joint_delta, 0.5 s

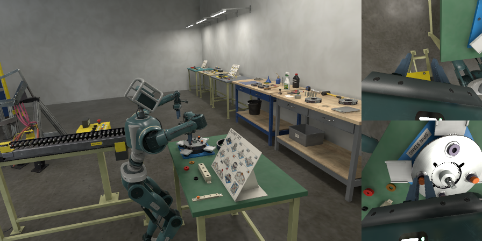R joints 107 12 -99 102 -75 82 -53, 379 23 107, 0 1 -100, 64 77 1, 14. L joints 106 72 -84 94 -83 111 -6, 424 425 201, 0 0 -100, -49 -87 0, 50. Torso joints 352. Base. Camera -204 -1638 819, 28 91 -29, 94 -32 -8

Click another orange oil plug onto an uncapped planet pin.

R483499486502482486502486 L499497499496499499498500 B500500500
